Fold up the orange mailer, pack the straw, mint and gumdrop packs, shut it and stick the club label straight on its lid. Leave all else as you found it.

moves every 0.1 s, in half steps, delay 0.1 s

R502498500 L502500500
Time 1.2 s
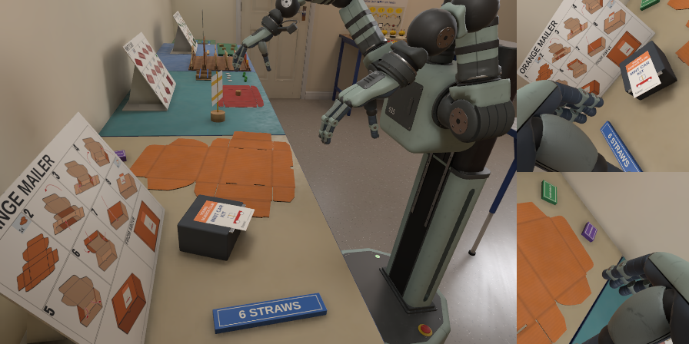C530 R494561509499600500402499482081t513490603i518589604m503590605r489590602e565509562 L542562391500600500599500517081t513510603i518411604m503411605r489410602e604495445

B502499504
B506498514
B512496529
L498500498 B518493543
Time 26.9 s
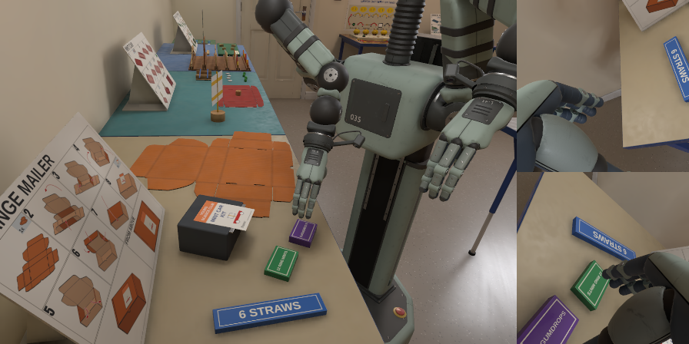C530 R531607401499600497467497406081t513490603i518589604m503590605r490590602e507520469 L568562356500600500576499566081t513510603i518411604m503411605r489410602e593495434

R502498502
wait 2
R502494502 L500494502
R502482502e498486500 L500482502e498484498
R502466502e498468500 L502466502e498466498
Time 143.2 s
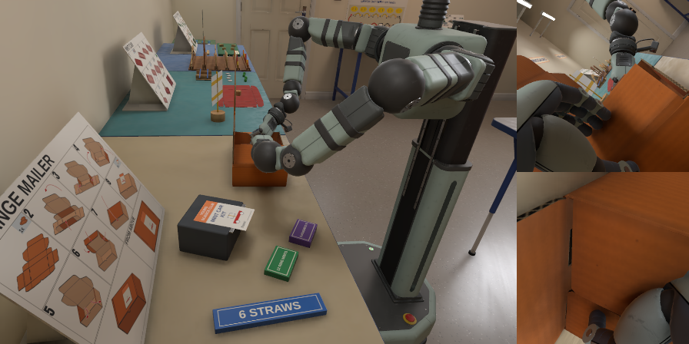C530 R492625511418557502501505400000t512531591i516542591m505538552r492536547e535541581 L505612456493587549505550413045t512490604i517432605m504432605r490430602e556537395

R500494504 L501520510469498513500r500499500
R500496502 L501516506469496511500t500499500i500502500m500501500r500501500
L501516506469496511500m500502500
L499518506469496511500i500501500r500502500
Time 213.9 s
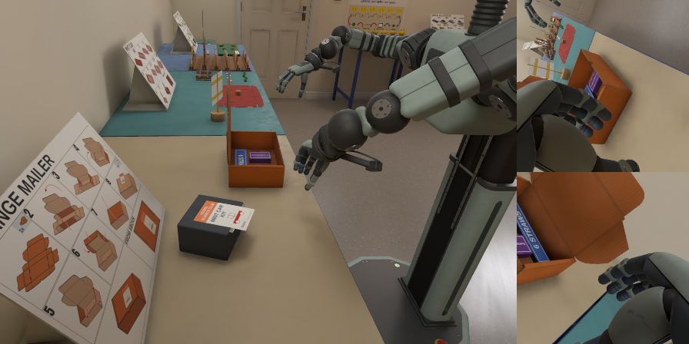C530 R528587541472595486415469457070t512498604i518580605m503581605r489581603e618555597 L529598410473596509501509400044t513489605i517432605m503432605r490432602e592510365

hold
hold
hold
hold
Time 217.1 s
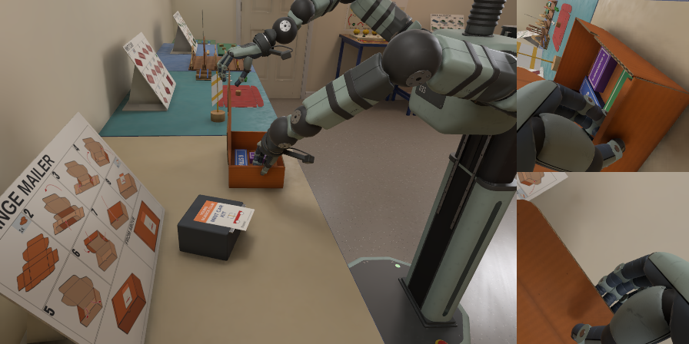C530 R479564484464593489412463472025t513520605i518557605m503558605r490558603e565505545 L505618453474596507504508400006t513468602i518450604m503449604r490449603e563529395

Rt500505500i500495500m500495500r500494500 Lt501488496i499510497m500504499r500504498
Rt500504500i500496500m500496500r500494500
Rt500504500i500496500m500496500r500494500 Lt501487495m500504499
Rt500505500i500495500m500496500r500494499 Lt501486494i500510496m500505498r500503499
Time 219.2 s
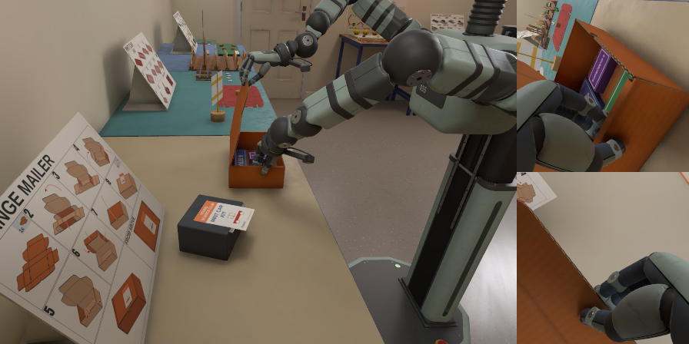C530 R491566485443580482423441475000t514534604i519546606m504544604r490541602e568509556 L505618453474596507504508400005t513468603i518451605m503451604r489450602e563529395

R496542498491500529500
R490546497492500527500
R486548499494500526500
R482550498494498526500
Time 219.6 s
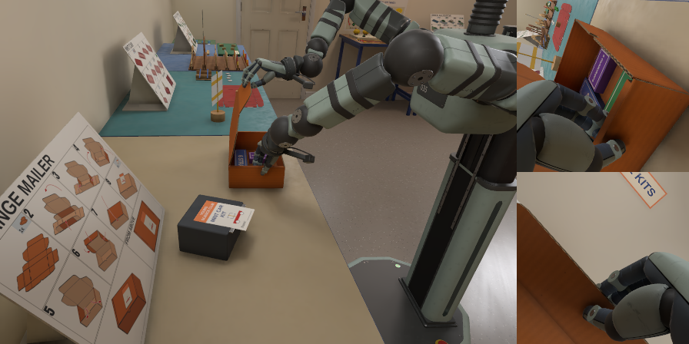C530 R491569485427564476439423482000t513538603i519548607m504547605r489544604e562515552 L505618453473596507504508400005t513468603i518451605m503451604r489450602e563529395

R482546498494498528500e447568419
R486536497492498527500t502517492r501494497e455594442
R493536493492498527500e467628483
R495538492490498525500i498487495m500495498r501495498e487658533
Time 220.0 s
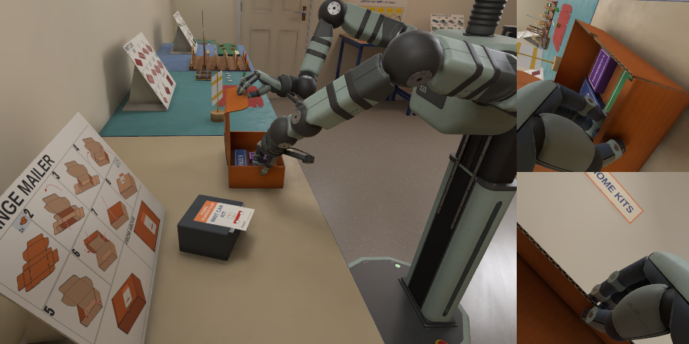C530 R487576485416547473456412486000t513534604i519546606m504546605r489544603e553533541 L505618453474596507504508400005t513468603i518451605m503451604r489450602e563529395

R492538495489498529500e512672549
R488538501491500531500e524658526 Le500506496
R492534503496502520500e520606504
R498524502499500506500e512546503
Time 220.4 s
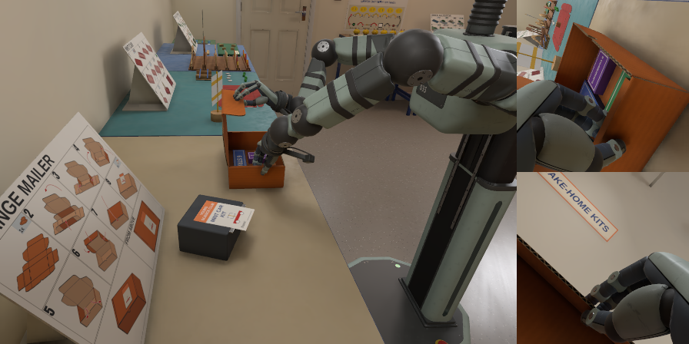C530 R484580484408524471477403493001t512534604i519546606m504548606r488547604e556562547 L505618453474596507504508400005t513468603i518451605m503451604r489451602e563529394

Rt503520491i497488495r502491496e504514500 L500500500
hold
hold
hold
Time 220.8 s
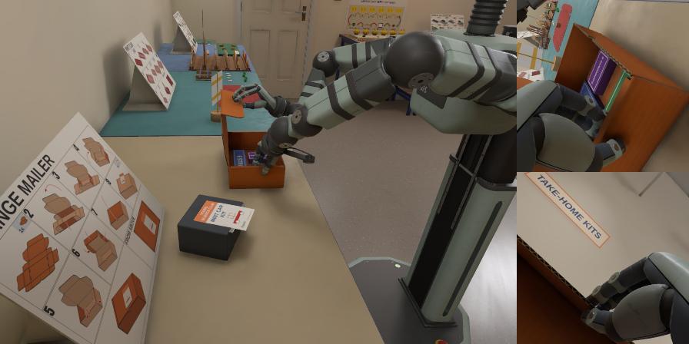C530 R484580484407522471479402493001t512534604i516547606m504548606r489547604e556564547 L506618453474596507504509400005t513468603i518451605m503451604r489451602e563529394

hold
Rr501492497 L498502504
hold
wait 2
R510502505506500480500t502513495i500492497m500495498r501495498e505478531 Lt501481492i499513495m501505498
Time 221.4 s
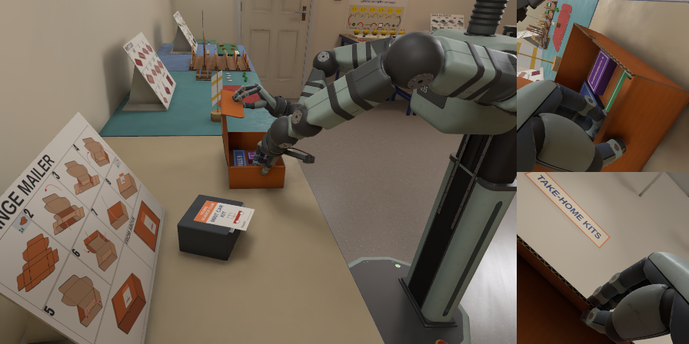C530 R484580484407522470479402493001t512534604i516547606m503548606r489547604e556564548 L506618453474596507504508400005t514468603i518451605m503451604r489451602e563530395

R522490506509500465500t501503499i500498499m500499499r500499500e509452555 Lt504469482i499520490m501509496r501504498
R526482504509500463500t500499500i500500499m501500500r500501500e515440560 Lt505465478i498523488m501511495r501505498
R524482502511500467500i500499500m501500500e516444550 Lt504466479
R518482502508500473500i500499500m500501500e513446537 Lt504469482i500521490m500510496r500504499
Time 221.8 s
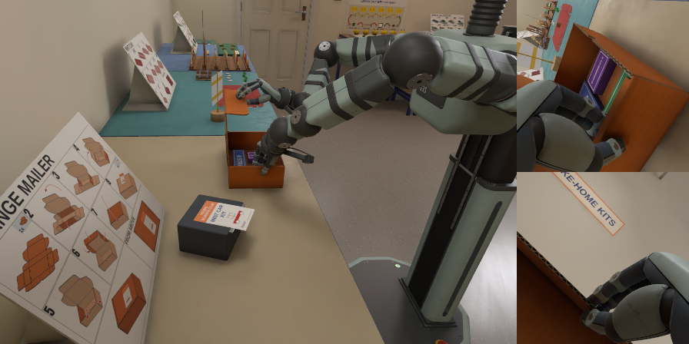C530 R488577485413542473460409487004t512533604i517549606m504549606r488548604e559553559 L505618453474596507504508400003t514467603i517452604m504451604r490451602e563530395

R514482499508498477500i500499500e515452535 Lt502477488i499515493m500507497r500503499
R512482499508498479500t500497500i499502499m499503500r500503500e517456534 L500500500t501492497i500505498m500502499r500501500
R516482499506500480500t500498500i499501499m500501500r500501500 L500498500t500499500i500501500m501500500
R522484500503500484500t500495500i499504499m500504500r500505499 Lt500499500i501500500r501500500
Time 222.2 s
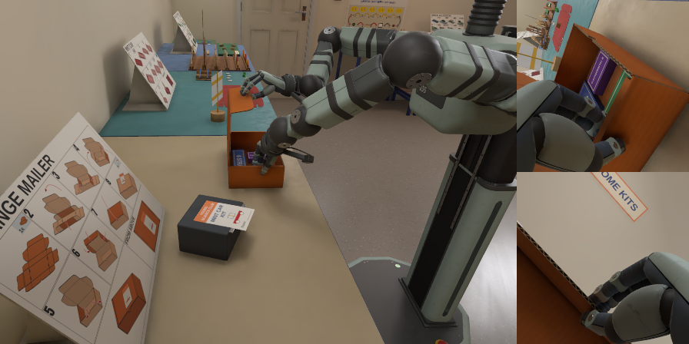C530 R491574485422558475445418482007t512531604i516550606m503551606r489550604e562543565 L505618453474596507504508400005t514469603i517451605m504451605r489451602e563529395

R530484503503500488500t500498500i501503499m500501500r501502499 L502498500i500501500r500500499
R538482503503500494500t500495500i501505499m500504500r501506499 L502488500t500499499i500501499m500500499
R542482502502500496500t501497500i502501499m500502500r501502499 L502476500t500500499i500499499m500499499r500498500
R542484504502500496500t501495500i501502500m500504500r500504499 L502464500t500503499i500495499m500495499r500494500
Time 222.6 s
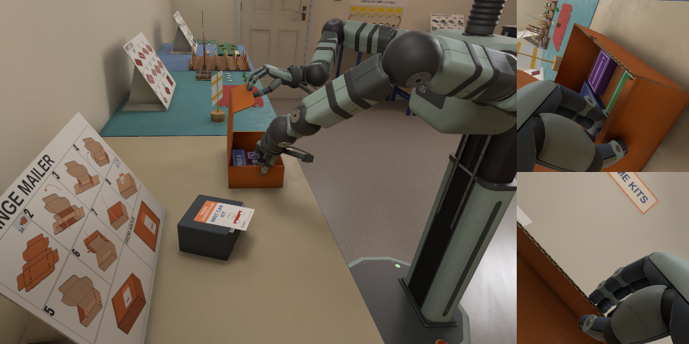C530 R498571486426564477439423481015t512527604i516555605m503554606r489554603e566539570 L505617453474596507504508400008t514470603i518450605m504450605r490450602e563528394

R538486507499498494500i501500500r500501499 L504458498i500496500m499496500r500496500
R530490525493498489500t500494500i500504500m500505499r500505500 L502458498502496498500t499507501i500494501m499494501r500494500
R520496546485498483500t500497500i500502500m500502499r500502500 L502462496504494496500
R510502565480498476500t500495500i500504501m500505500r500504500 L501466492511486491500t499508502i500494501m500494501r500494500
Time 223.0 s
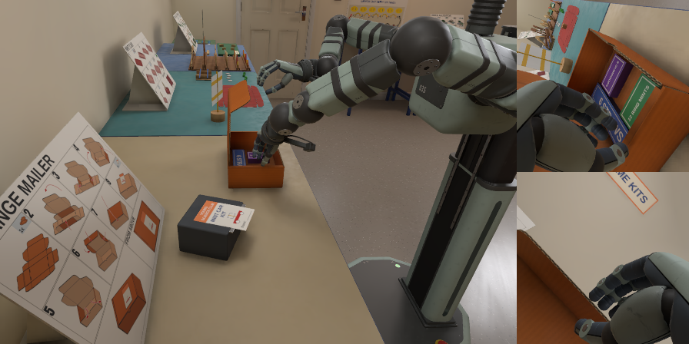C530 R505568490431567474435426483024t513522604i518557605m503559605r490558602e573537578 L505609453474596507506509401018t513475603i518444605m503444605r490444602e566522393

R505506577476498474500t500498500m500503500r500502500e573504559 L499470486517480487500t500503501i500498500m500498500r500498500
R503508579474498472500t500495500i500505500m500505500r500505500e576510555 L500480480519476484500t500505500i500495500m500496500r500496500
R501508578474498472500t500498500i500502500m500501500r500502500 L500486480519474484500t500501500i500499500m500499500r500499500
R501506578476498472500t500495500i500504500m500504500r500504500 L500490480519472484500t500504500i500496500m500496500r500496500
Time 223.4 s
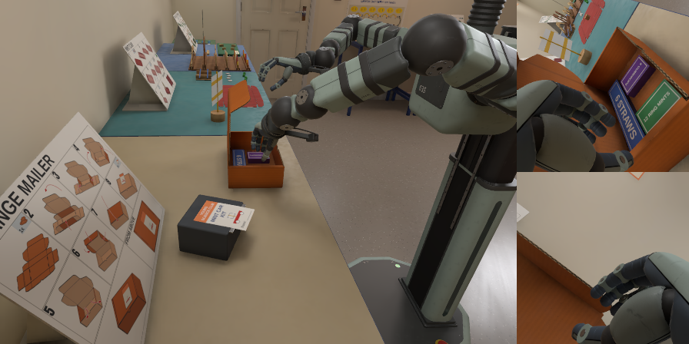C530 R506570506445573460422438494032t512518604i518561605m503563605r489562602e590539589 L505603450483597515522519404029t513481604i518439605m503440605r490439602e568523386

R499510576476496472500t500498500i500502500m500502500r500502500 L500494480521472484500t500502500i500499500m500498500r500499500
R492514570474496474500t500495500i500504500m500505500r500505500 L500496480521474484500t500505500i500495500m500495500r500496500
R483518563474498474500t500498500i500501500m500502500r500502500 L500498478519474484500t500502500i500499500m500499500r500499500
R469526552476498474500t500495500i500504500m500504500r500504500 L500496480519474484500t500504500i500496500m500496500r500496500
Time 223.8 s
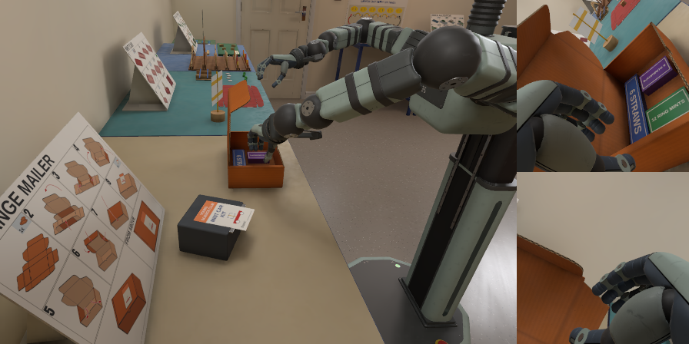C530 R505573521461574445411454502040t512514604i518565605m503567605r489566602e600541594 L504602447491596527544528415036t512485604i518436605m503436605r490436602e571527379

R458534545476498474500t500498500i500502500m500501500r500501500 L500496480522474482500t500502500i500499500m500499500r500498500
R445544533476496474500t500496500i500505500m500504500r500504500 L500498480522474482500t500505500i500496500m500496500r500495500
R436548525476496474500t500499500i500502500m500502500r500502500 L500498478519474484500t500501500i500499500m500499500r500499500
R430552522476498474500t500496500i500504500m500505500r500505500 L502498480519472484500t500504500i500497500m500497500r500497500
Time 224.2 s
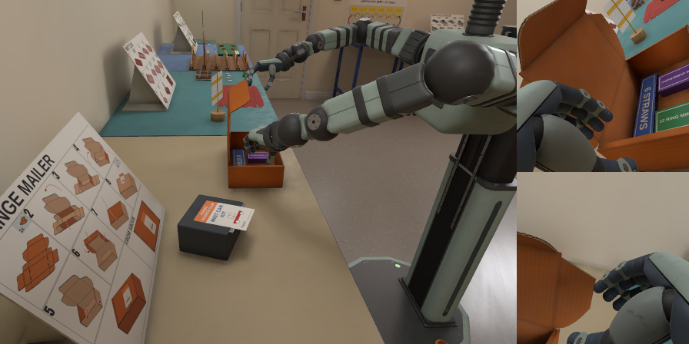C530 R495581530477568431404474507047t512510604i518569606m503570605r489569602e591541590 L504601443497592540564533430043t512488604i518433605m503433605r490432602e574531373

R430552522476498474500t500498500i500501500m500502500r500502500 L502496480519472484500t500501500i500499500m500499500r500499500
R430552522476498474500t500495500i500504500m500504500r500504500 L502496480521474484500t500503500i500497500m500497500r500497500
R434548520478500476500t500493500i500507500m500506500r500506500 L502496480521474484500t500501500i500499500m500499500r500499500
R459530512487500485500t500490500i500510500m500509500r500509500 L502498480519474484500t500503500i500497500m500497500r500497500e516520479
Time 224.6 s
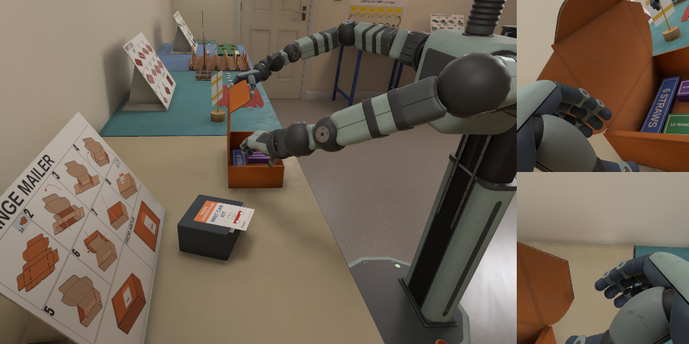C530 R480592535492557419400495507055t512506604i518572606m503574605r489573602e575545579 L504600440499585553580532450047t512491604i518431605m503431605r490430602e578534368

R490508503m500506500 L502496480519474484500t500501500i500499500m500499500r500499500e516522479
Rm500502500 L504496480519474484500t500503500i500497500m500497500r500497500
L504496480519474486500t500502500i500499500m500499500r500499500
R502498500 L500498482519474484500t501503500i500497500m500497500r500497500
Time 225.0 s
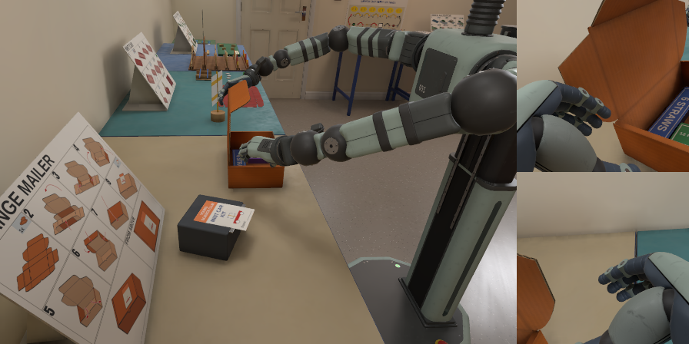C530 R476595535494555416400500507071t512498604i518581606m503581605r489581602e573547578 L503600436498577564592527471052t512493604i518428605m503428605r490428602e582538363

L496498482521472484500i500499500m500499500r500499500
L494496481519472484500t500502500i500498500m500497500r500497500
L496496482519474484500m500498500r500498500
L494494481521474484500t500503500i500497500m500497500r500497500
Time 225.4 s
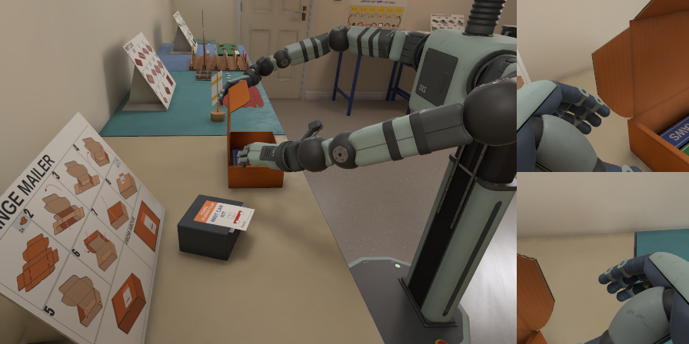C530 R476595535494555417400500507071t512497604i518581606m503581605r489581602e573547578 L502599432493567574598517494057t513495604i518426605m503426605r489425602e584540361

L490496481519474484500t500502500i500498500m500499500r500499500
L477494482519474484500t500504500i500496500m500497500r500497500
L461492483517476485500t500502500i500498500m500498500r500499500
L435490488511484491500t500504500i500496500m500495500r500495500
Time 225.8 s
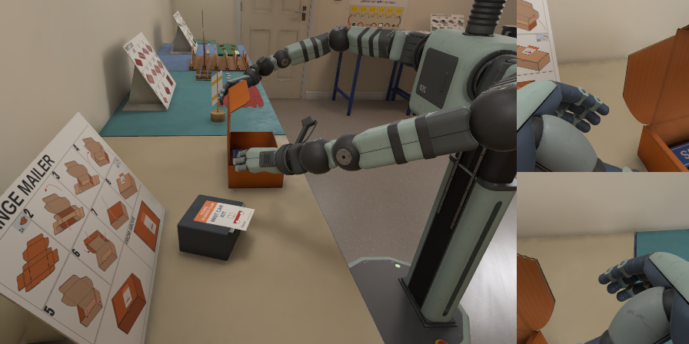C530 R476595535494555417400500507071t512497604i518581606m503581605r489581602e573547578 L497597429486557581599503515063t513498605i518423606m503423605r489423602e584541361

L420488495504492496500
R502500500498500500500 L444490501502498500500r500497500
L482494500t500501500
R504496498
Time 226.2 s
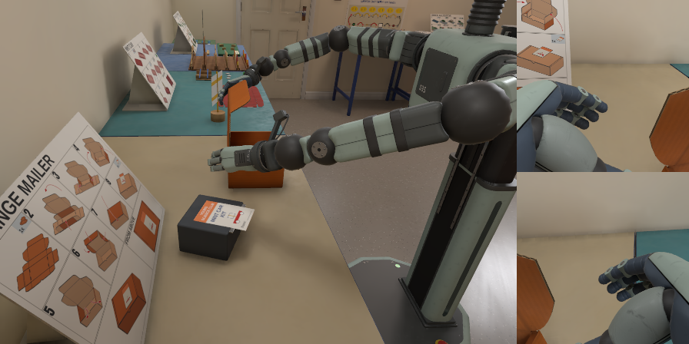C530 R476595536494554416400500507071t512497604i518581606m503581605r489581602e573547578 L484596428483555582598499520070t512502604i518420606m503419605r489419602e577542367

hold
hold
hold
hold
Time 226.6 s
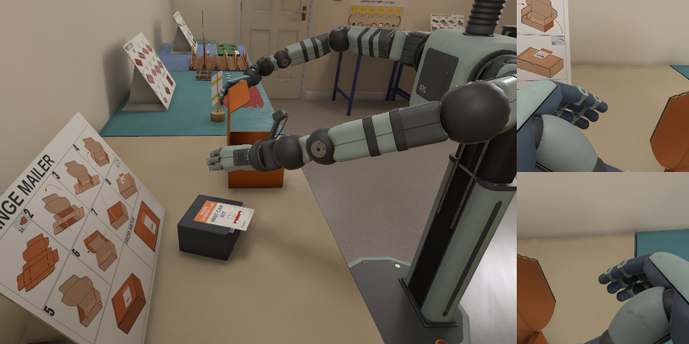C530 R476595535494554416400500507071t512497604i518581606m503581605r489581602e573547578 L484595428483554582598500520070t512502604i518420606m503419605r489419602e578542367

L504500498
hold
hold
hold
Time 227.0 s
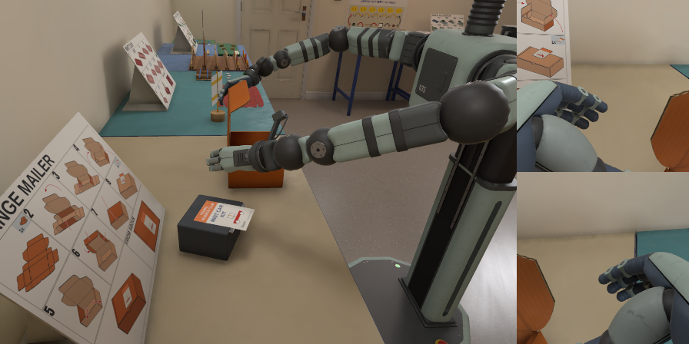C530 R476595535494554416400500507071t512497604i518581606m503581605r489581602e573547578 L485596428483554582598500520070t512502604i518420606m503419605r489419602e578542367

hold
R491500489500504500500t501498500i500502500m500503500r500503500 L494500505500494500500t500503500i500497500m500497500r500497500
R478502476500508502500m500502500r500502500 L485502513500488502500t500502500i500498500m500498500r500498500
R472502472502508502500t500496500i500504500m500505500r500505500 L481502516500486502500t500504500i500495500m500496500r500496500
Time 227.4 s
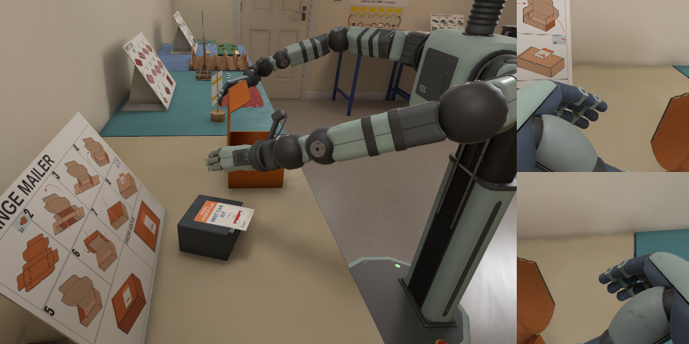C530 R474595533491554416401499510075t513496604i518583606m503583605r489583602e571547576 L483596429480555581597500524074t512504604i518417606m503417605r489417602e576542368

R472502472502510502500t500499500i500501500m500501500r500502500 L481502516500486502500t500502500i500498500m500499500r500498500
R475502468500510502500t500497499i500503499m500504500r500504500 L480502520500486502500t500504499i500496499m500496500r500496500
R479502460500508502500t500498500i500502500m500502500r500502500e478514474 L481502530500486502500t500501500i500499500m500498500r500498500
R490500433500506500500t500496499i500504499m500504500r500504500e478508474 L483502561500490500500t500504499i500496499m500495500r500496500
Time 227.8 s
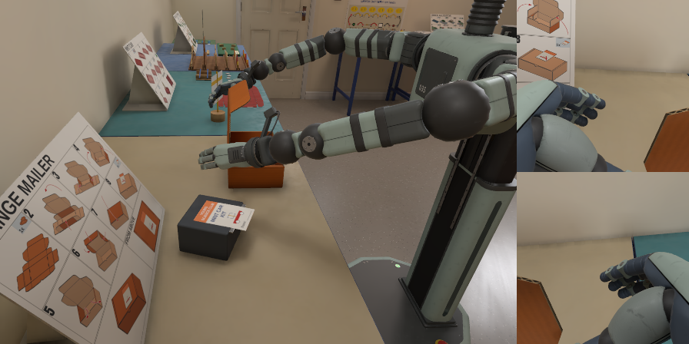C530 R467596526485554417401498516081t512493604i518587605m503587605r489587602e567549571 L478597434471554579594502534081t512508604i518413605m503414605r489413602e573543373

R502500410500504500500e484504477 L485500585500492500500
R511498417500506502500 L495498580500492502500
R519500443500510500500 L507498557500490502500
R529498466500522500500i500501500 L523498534500478500500
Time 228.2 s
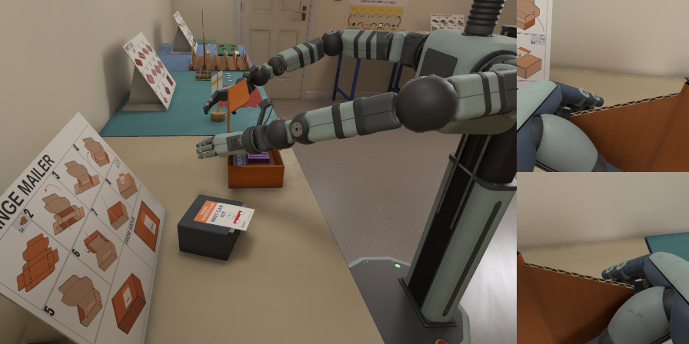C530 R468597510481554418402499521081t512490603i518589604m503589605r489590602e565549569 L476597450465554577592502540081t512510603i518411604m503410605r489410602e567543382

R537498485500534500500i500499500m500499500r500499500 L534496519502466500500t500499500i499501500m501501500e493504509
R541496488500538500500i499500500m501500500 L538498519500462500500e491510515
R538498477500536502500t500502501i500499500m500498500r500497500 L534498529500464500500i500501500m500502500r500502500
R529500466500526502500m500498500 L523498536500474500500t500498501i500502501m500503500r500503500
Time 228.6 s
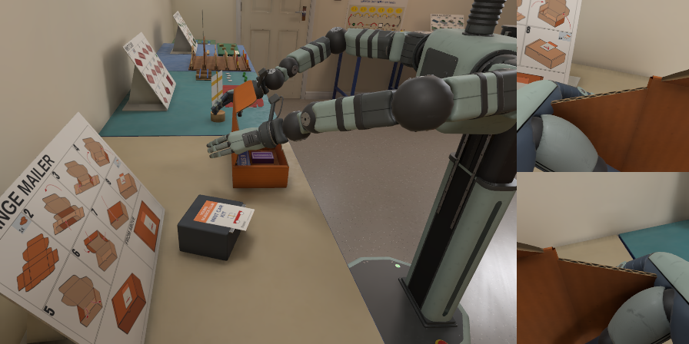C530 R475596509460553425411499546081t512490603i517587605m503588605r489588602e569548574 L482597453447553566578501562081t512509603i517412604m504411605r489411602e566544384

R517502471502520500500t500505501i500499500r500499500 L512502529498480500500t500496501i500504501m500502500r500501500
R510502477502518498500i500497500m500496500r500497500 L506502521498482500500i500504501m500504500r500503500
R510500477502516500500t500504501i500494501m500497500r500495500 L506500519498484500500t500494501i500503501m500501500r500506500
R510500477502514500500t500501500i500498500m500499500r500500499 L506500521498486500500t500498500i500501500m500501500r500501500
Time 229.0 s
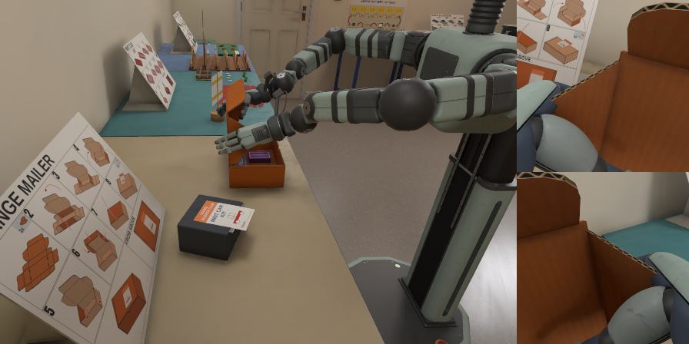C530 R477596504450553431419499558076t513495605i518583605m503584605r489584602e567548572 L484597458438553558569501572077t512505605i518416606m504415605r489415602e563547390

R506502476502514500500t500504500i500497500m500497500r500499500 L502502522498486500500t500496500i500504500m500504500r500501500
R504502474500512500500i500496500m500495500r500496500 L500502522500486500500t500496500m500505500r500504500
R504502476500510500500t500501500i500499500m500499500r500497500 L500502518500488500500t500499500i500499500m500501500r500503500
R503500492500502500500m500499500 L500502502500498498500t500501500i500500499m500501500
